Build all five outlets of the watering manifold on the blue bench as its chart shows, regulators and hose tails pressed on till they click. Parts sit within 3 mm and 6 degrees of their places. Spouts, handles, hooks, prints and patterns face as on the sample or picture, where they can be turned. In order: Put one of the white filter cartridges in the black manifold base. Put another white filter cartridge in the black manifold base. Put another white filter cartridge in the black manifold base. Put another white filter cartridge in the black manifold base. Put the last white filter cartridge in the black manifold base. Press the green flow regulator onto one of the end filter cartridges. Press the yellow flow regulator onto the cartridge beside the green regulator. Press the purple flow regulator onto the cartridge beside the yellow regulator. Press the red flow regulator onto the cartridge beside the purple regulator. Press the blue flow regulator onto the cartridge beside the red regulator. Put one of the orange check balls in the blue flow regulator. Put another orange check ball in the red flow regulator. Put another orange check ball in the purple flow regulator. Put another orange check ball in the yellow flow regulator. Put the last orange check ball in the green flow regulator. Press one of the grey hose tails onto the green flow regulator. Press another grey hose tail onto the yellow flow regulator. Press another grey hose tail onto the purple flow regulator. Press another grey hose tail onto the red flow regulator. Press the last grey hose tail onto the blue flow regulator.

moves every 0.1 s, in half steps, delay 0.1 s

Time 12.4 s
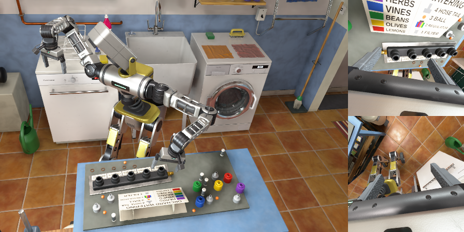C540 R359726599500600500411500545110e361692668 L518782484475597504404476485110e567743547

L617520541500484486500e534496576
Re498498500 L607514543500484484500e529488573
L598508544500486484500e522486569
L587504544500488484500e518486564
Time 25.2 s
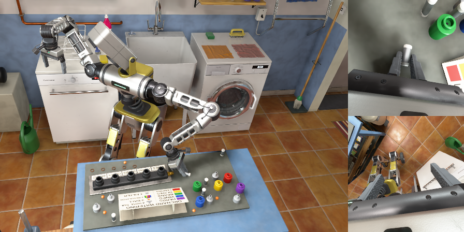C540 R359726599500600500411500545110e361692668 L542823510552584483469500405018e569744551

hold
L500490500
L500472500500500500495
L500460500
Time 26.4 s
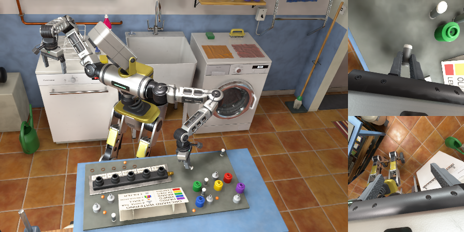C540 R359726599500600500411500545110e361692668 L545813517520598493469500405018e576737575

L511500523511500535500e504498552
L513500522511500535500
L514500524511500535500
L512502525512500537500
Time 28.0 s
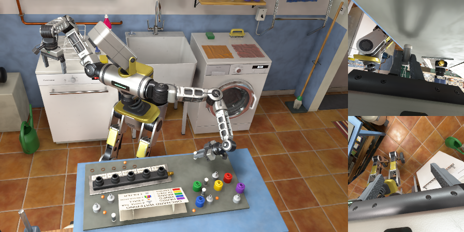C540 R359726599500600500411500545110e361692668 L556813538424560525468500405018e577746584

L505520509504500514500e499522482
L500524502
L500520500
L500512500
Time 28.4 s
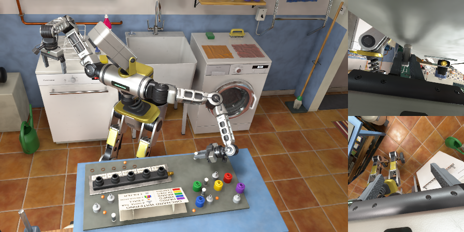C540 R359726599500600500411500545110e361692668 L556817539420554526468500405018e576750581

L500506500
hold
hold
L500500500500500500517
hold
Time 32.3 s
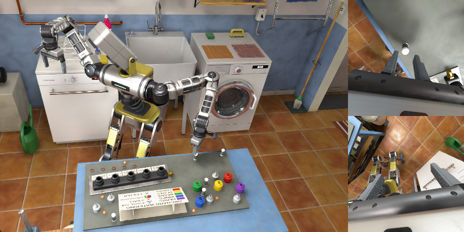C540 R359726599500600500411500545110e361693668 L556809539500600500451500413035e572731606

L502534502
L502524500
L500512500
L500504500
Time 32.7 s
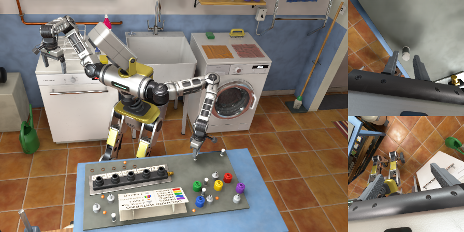C540 R359726599500600500411500545110e361693668 L557814539500600500451500413035e573733604

hold
hold
L500500500500500500479
hold
hold
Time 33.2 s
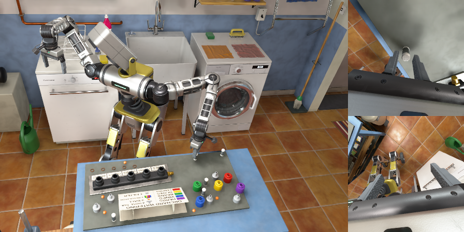C540 R359726599500600500411500545110e361693668 L557815539500600500451500413018e573733604

hold
L500494500500500500494
L498470498
L489446494
L463436481e502492488
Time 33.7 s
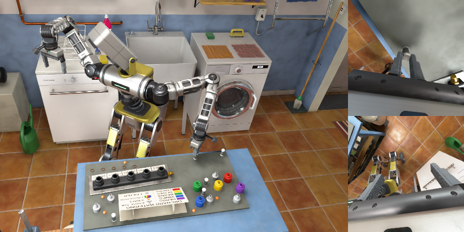C540 R359726599500600500411500545110e361693668 L556810539500600500451500413018e572731605

L436438467e512502460
L419452455e518508429
L410468451e516512405
L406480451e510518389
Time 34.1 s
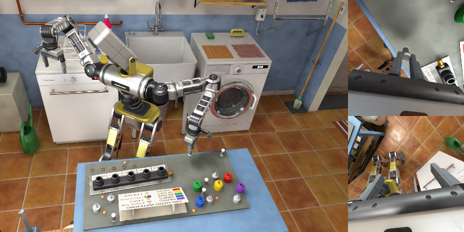C540 R359726599500600500411500545110e361692668 L542798531500600500451500413018e575732592

L404486450500500500500e505522382
L404488450
L404488450
L404488450
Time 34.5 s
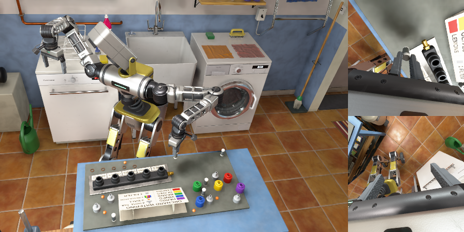C540 R359726599500600500411500545110e361692668 L521795521501600500451500413018e574738565

L406488449
L405488447
L403488448
L402488450
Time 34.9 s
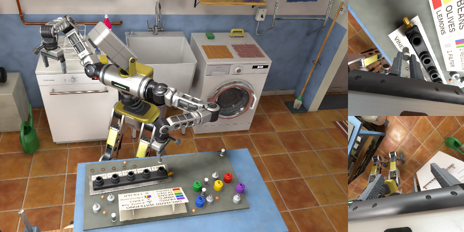C540 R359726599500600500411500545110e361692668 L500792509500600500451500413018e562745539

L404490450e416516409
L404492450
L408496451
L425512461
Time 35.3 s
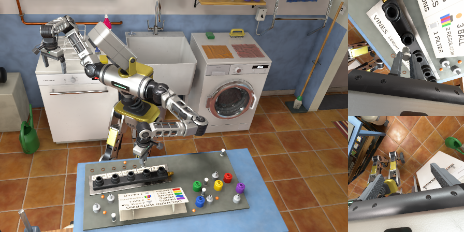C540 R359726599500600500411500545110e361692668 L479790499500600500451500413018e543749522

L447524471
L472518486
hold
hold
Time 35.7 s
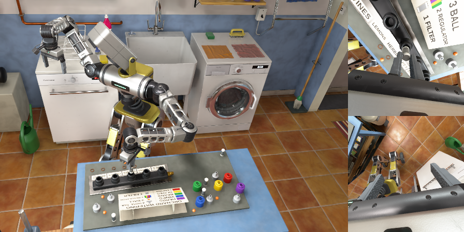C540 R359726599500600500411500545110e361692668 L469793494500600500451500413018e536750518

hold
L500510500
L500518502
L500520502
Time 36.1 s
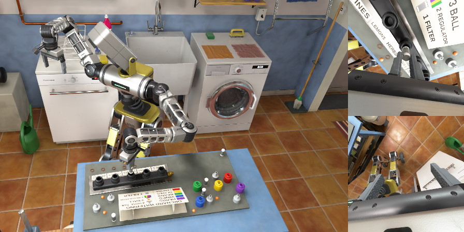C540 R359726599500600500411500545110e361692668 L469795494500600500451500413018e536751518

L502518500
L500522500
L500526500
L500528500
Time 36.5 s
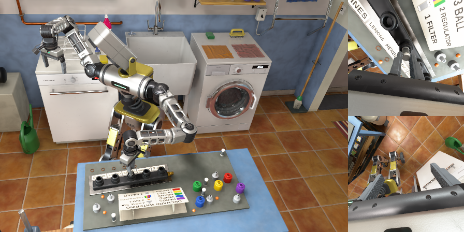C540 R359726599500600500411500545110e361692668 L469799494500600500451500413018e537753518

L500526500
L500522500
L500518500
hold
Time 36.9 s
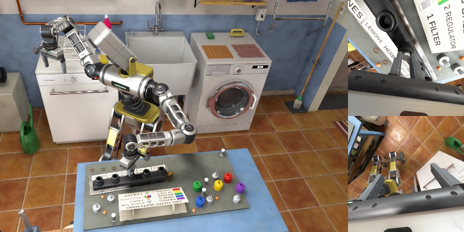C540 R359726599500600500411500545110e361692668 L469805494500600500451500413018e537755519

hold
hold
L500500500500500500517
hold
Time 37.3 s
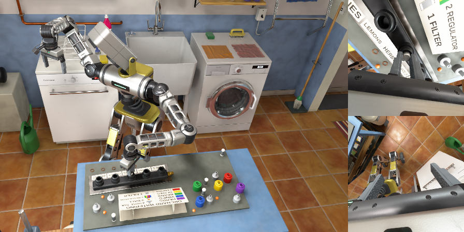C540 R359726599500600500411500545110e361692668 L469805494500600500451500413029e537755519

hold
hold
L510488499500502500500
L524470496500506500500
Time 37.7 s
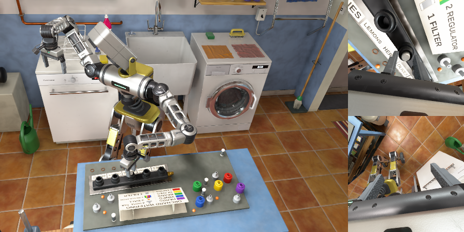C540 R359726599500600500411500545110e361692668 L470805494500600500450500413035e537754519

L551466492500512500500
L583482488500518500500
L605496484500520500500
L611502484500522500500
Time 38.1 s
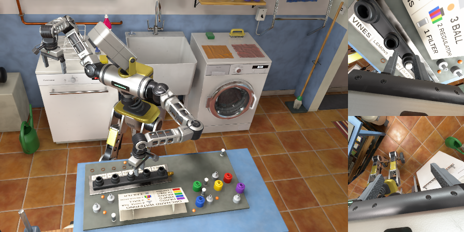C540 R359726599500600500411500545110e361692668 L486800491500600500440500420035e549751526

L609504484500524500500
L609504484500524500500
L611504484500522500500
L611502484500522498500
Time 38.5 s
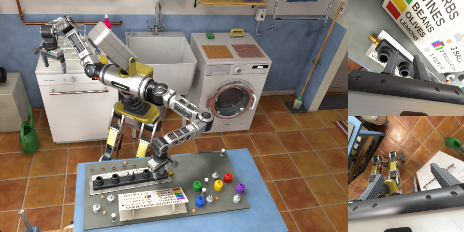C540 R359726599500600500411500545110e361692668 L510801487499600500427499431035e561747539

L609502484500524498500
L609504484500524500500
L611504484500524500500
L611504484500524498500
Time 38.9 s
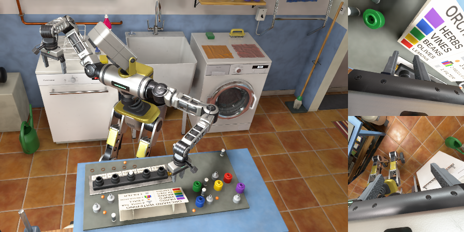C540 R359726599500600500411500545110e361692668 L534802484500600500416499445035e568743548

L609504484500524498500
L609508484500524500500
L595516486500522500500
L573528489500518498500
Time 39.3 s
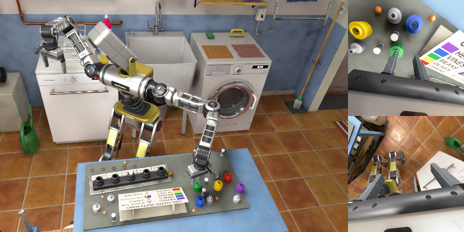C540 R359726599500600500411500545110e361692668 L557804480499600500408499460035e569741551

L544528494500512498500
L518516497
hold
hold
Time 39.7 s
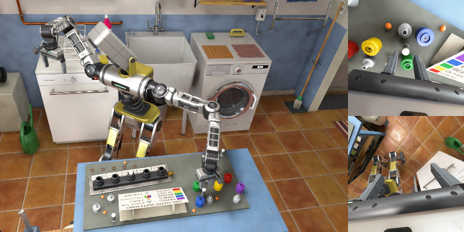C540 R359726599500600500411500545110e361692668 L563807479500600500406500465035e569742550

hold
hold
L500518500
L500536500
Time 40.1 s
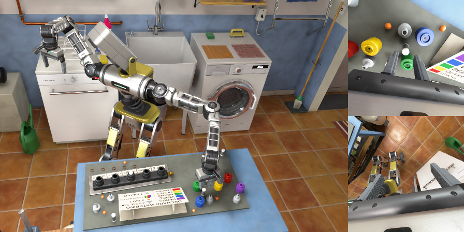C540 R359726599500600500411500545110e361692668 L563809479500600500406500465035e569742550

L500536500
L500524500
L500512500
hold
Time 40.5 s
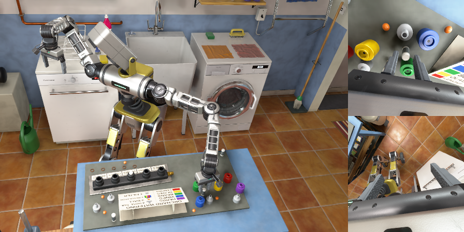C540 R359726599500600500411500545110e361692668 L563814479500600500406500465035e568743549

hold
hold
L500498500500500500479
hold
L500500500
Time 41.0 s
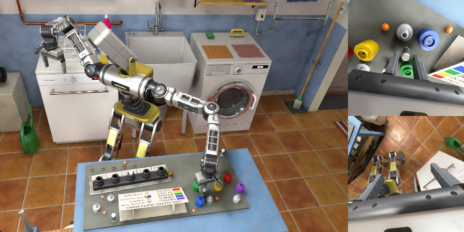C540 R359726599500600500411500545110e361692668 L563814479500600500406500465018e568743549

hold
L500484500
L498456500500500500494
L490428501
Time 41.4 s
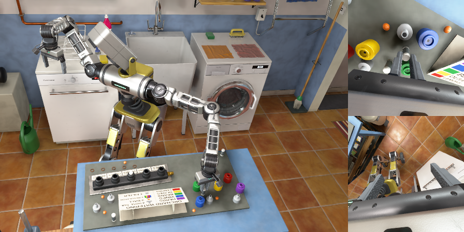C540 R359726599500600500411500545110e361692668 L563810479500600500406500465018e569742550

L477412506
L457412510
L436424518
L416444523
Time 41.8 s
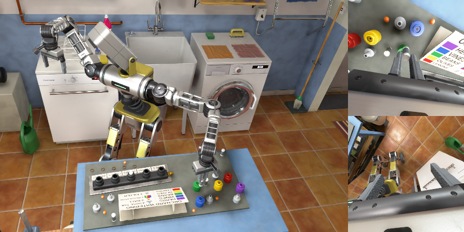C540 R359726599500600500411500545110e361692668 L554792482500600499406500465018e570740552

L405464524
L399482525
L395496526
L395502526
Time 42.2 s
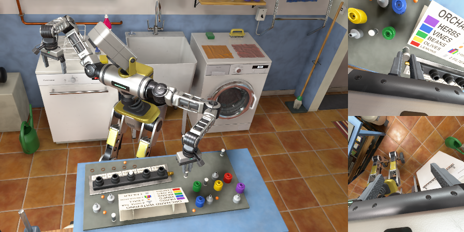C540 R359726599500600500411500545110e361692668 L532787487501600499406500465018e568741549

L395506528
L395504528
Re500500502 L395504526e469512452
L395504526e464508449
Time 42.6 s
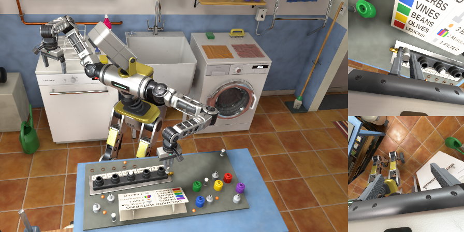C540 R359726599500600500411500545110e361692668 L509788493501600500406501465018e563745540

L397504525
L410516523
L436532516
L463532510
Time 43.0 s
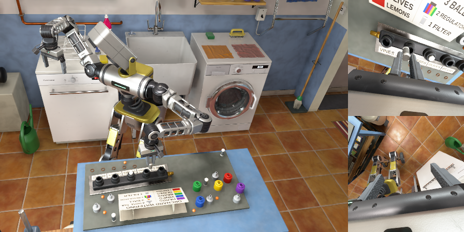C540 R359726599500600500411500545110e361692668 L491791498501600500406500465018e554748530

L484518504
hold
hold
hold
L502504500
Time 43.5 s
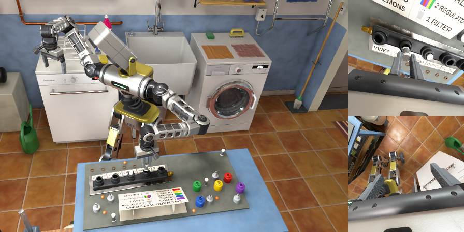C540 R359726599500600500411500545110e361692668 L489794499500600500406500465018e553748529

L502510502
L500514502
L500516500
L500522500
